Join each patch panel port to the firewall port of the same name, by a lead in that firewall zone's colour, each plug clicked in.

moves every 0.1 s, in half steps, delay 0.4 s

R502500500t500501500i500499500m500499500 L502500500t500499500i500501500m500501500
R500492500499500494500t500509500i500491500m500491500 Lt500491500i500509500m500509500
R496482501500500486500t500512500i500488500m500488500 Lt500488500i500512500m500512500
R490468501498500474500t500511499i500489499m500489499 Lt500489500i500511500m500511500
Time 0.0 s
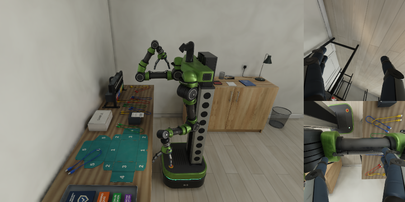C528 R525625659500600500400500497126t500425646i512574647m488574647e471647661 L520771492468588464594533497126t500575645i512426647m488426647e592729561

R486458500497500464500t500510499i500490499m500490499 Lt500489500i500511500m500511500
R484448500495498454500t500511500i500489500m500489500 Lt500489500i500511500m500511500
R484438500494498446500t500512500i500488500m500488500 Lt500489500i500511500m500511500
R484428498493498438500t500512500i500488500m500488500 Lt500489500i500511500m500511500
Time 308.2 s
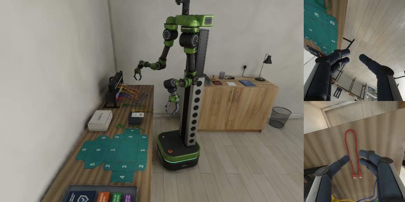C528 R450707800499600497599500486022t500480646i512519647m488519647e526640737 L539684542476588458593533517022t500520646i512481647m488481647e594642625

hold
hold
hold
hold
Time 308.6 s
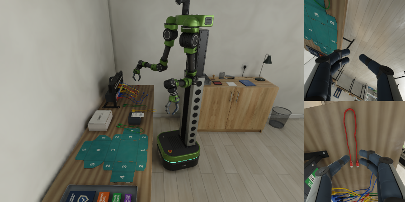C528 R448704784499600493600500493022t500480646i512519647m488519647e529643729 L539684542476588459593533517022t500520646i512481647m488481647e594642625

B500501500
B503509500
B507523499
B511539499
B513548499
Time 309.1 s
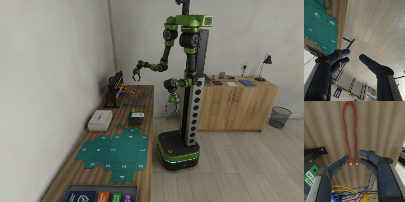C528 R448704782500600492600500494022t500480646i512519647m488519647e530643728 L539684542476588458593533517022t500520646i512481647m488481647e594642625

B514548499
B512540499
B507525499
hold
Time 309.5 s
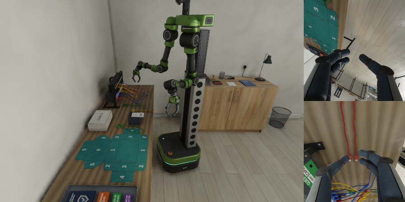C528 R448704772500600492600500494022t500480646i512519647m488519647e530643719 L539683532476588458593533516022t500520646i512481647m488481647e593642616

hold
hold
hold
hold
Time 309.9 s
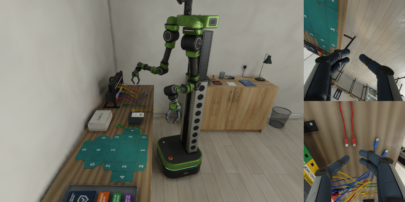C528 R448703753500600494600500494022t500480646i512519647m488519647e530643702 L537685513476588460593533517022t500520646i512481647m488481647e593642598

hold
hold
R502500500
hold
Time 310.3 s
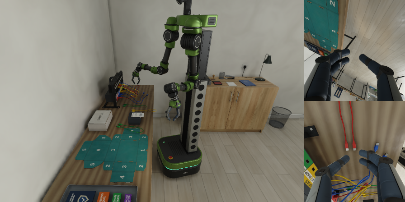C528 R448704759500600492600500493022t500480646i512519647m488519647e530643703 L538683518476588458593533516022t500520646i512481647m488481647e593642599

hold
hold
hold
hold
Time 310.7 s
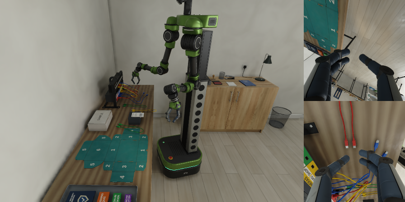C528 R448704756500600493600500494022t500480646i512519647m488519647e530643702 L538684516476588459593533517022t500520646i512481647m488481647e593642598

R502518496
R502542498
R502564498
R502574498
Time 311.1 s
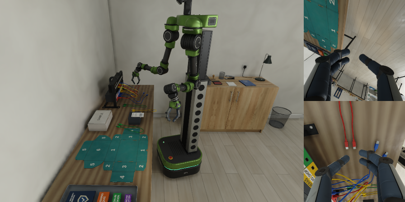C528 R448704757500600492600500493022t500480646i512519647m488519647e530643702 L538684517476588459593533516022t500520646i512481647m488481647e593642599

R502570496
R502558496
R502538498
hold
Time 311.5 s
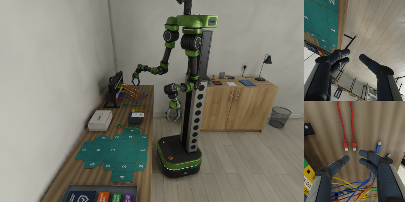C528 R448711756500600492600500493022t500480646i512519647m488519647e529643703 L538684516476588459593533516022t500520646i512481647m488481647e593642599

hold
hold
hold
hold
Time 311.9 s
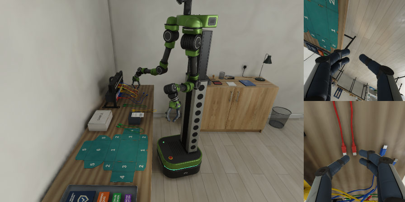C528 R448720756500600492600500494022t500480646i512519647m488519647e528643704 L537684516476588459593533516022t500520646i512481647m488481647e593642599

hold
R502516500500498498500
R502534504500498496500
R502550504500498494500
R502554506
R504552502
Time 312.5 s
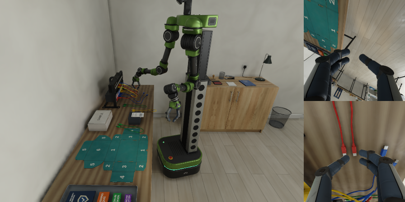C528 R448720756500600492600500493022t500480646i512519647m488519647e528643704 L538684516476588459593533516022t500520646i512481647m488481647e593642599

R504542502
R504526500
hold
hold
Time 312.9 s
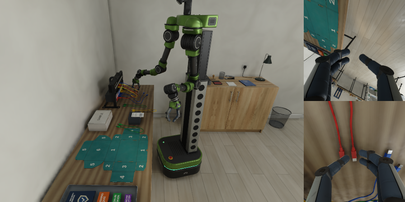C528 R448728757503600492600497495022t500480646i512519647m488519647e525641706 L537684517476588459593533516022t500520646i512481647m488481647e593642599

hold
hold
Rt500505500i500494500m500494500
hold
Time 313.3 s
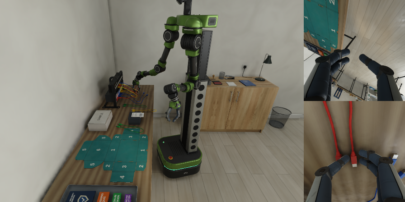C528 R448733757503600492600497494022t500480646i512519647m488519647e523640708 L537684517476588459593533516022t500520646i512481647m488481647e593642599

Rt500505500i500494500m500494500
Rt500505500i500494500m500494500
Rt500506500i500494500m500494500
Rt500500499i500494499m500499499
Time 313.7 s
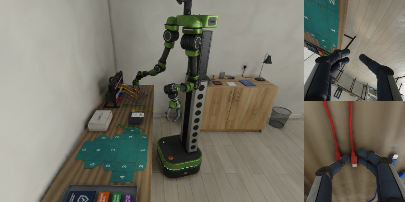C528 R448733757503600493600497495017t500482646i512517647m488516647e523640708 L537684516476588459593533516022t500520646i512481647m488481647e593642599

Rt500504498i500497498m500495498
Rt500510496i500494497m500491496
Rt500516493i500491496m500488495
Rt500516493i500488495m500486494
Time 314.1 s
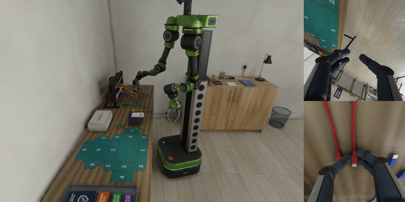C528 R448733757503600493600497495009t500486646i512511648m488513648e523640708 L538684516476588459593533516022t500520646i512481647m488481647e593642599

hold
hold
R500492498
R500482500
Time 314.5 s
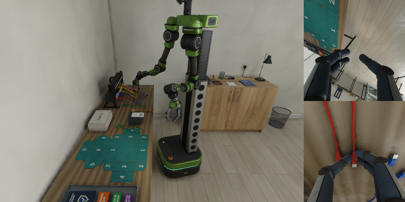C528 R448733757503600493600497495007t500487645i512510647m488512647e523640708 L537684517476588459593533516022t500520646i512481647m488481647e593642599

R502470500498500500500
R504458500496500502500
R504444500494502502500
R504434500494502504500
R504420500492502503500
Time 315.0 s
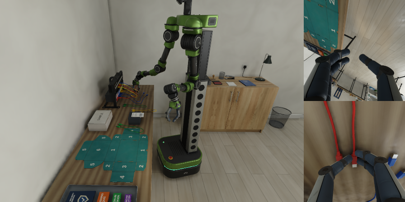C528 R448732757503600493600497494006t500487645i512510647m488512647e523640708 L537684517476588459593533516022t500520646i512481647m488481647e593642599

R504408502492502503500
R504396502492504503500
R504384504492504503500
R506372504492502503500
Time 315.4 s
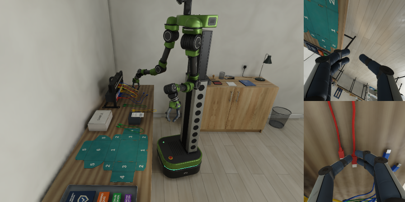C528 R448724757502599490600498494006t500487645i512510647m488512647e525641707 L537684517476588459593533516022t500520646i512481647m488481647e593642599

R506362506494498504500
R506360504498494504500
R506362504504490504500
R506368504510486505500
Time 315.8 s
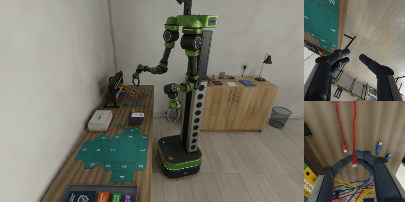C528 R448709758499599486600500492006t500487645i512510647m488512647e528642705 L537684517476588459593533516022t500520646i512481647m488481647e593642599

R506374504516484505500
R508382503522478505500
R506390500526474508500
R506400498532468508500
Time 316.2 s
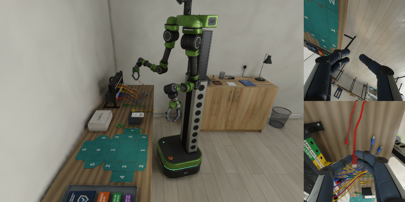C528 R449687759497599484600502494006t500487645i512510647m488512647e528642706 L538684517476588459593533516022t500520646i512481647m488481647e593642599

R506406498538466508500
R506416498544462507500
R506422498550458507500
R506430498554456507500
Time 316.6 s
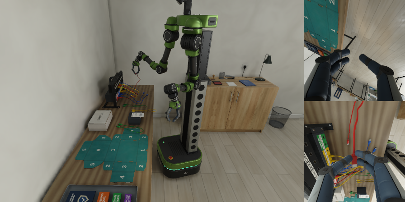C528 R449668760495600494600505506006t500487645i512510647m488512647e527642706 L538684517476588459593533516022t500520646i512481647m488481647e593642599

R508436499556454508500
R508440497556454508500
R508442497556454508500
R506442498558454506500
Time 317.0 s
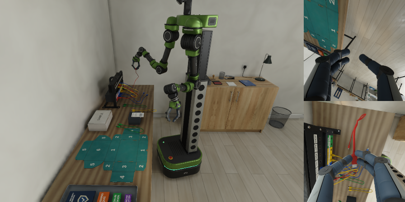C528 R450654760490598515596506527006t500487645i512510647m488512647e527642705 L538684517476588459593533516022t500520646i512481647m488481647e593642599

R506444498558454506500
R506444498560454504500
R508444499560454504500
R508444501560456504500
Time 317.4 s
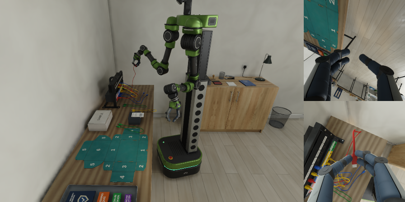C528 R450644761479589541586497551006t500487645i512510647m488512647e531644701 L538684516476588459593533516022t500520646i512481647m488481647e593642599

R508444501560456504500
R508446503560456502500
R508446503560456502500
R506446502560458500500
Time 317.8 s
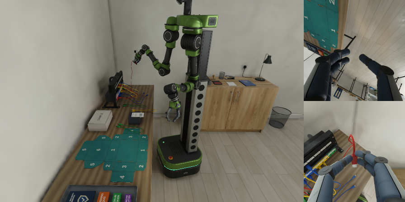C528 R450635761464572560571480568006t500487645i512510647m488512647e535645696 L538684516476588459593533516022t500520646i512481647m488481647e593642599

R506444502560458500500
R508446503562458498500
R508446501562458498500
R510448501562460498500
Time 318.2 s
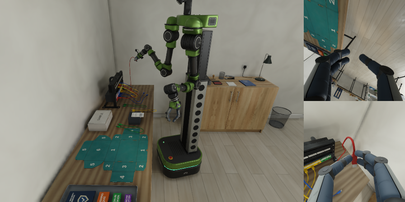C528 R451626762447550569554457573006t500487645i512510646m488512647e540646693 L538684516476588459593533516022t500520646i512481647m488481647e593642599

R510450501562460496500
R514452499562460496500
R516454497563460494500
R518458493563462494500
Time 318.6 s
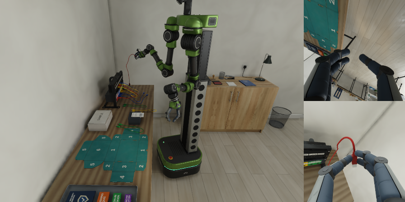C528 R451617762431527567537434565006t500487645i512510646m488512647e543646690 L538684516476588459593533516022t500520646i512481647m488481647e593642599

R523462491563462494500
R525466488563462492500
R529468484565462492500
R531472482565462490500
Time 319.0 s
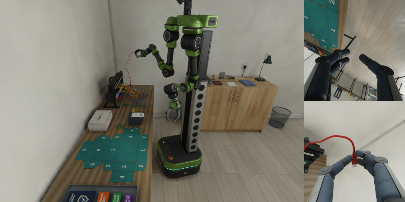C528 R453609762417507556523414545006t500487645i512510646m488512647e545646690 L538684516476588459593533516022t500520646i512481647m488481647e593642599

R533476480563462490500
R535480480563464488500
R537482478563464488500
R539486480565464488500
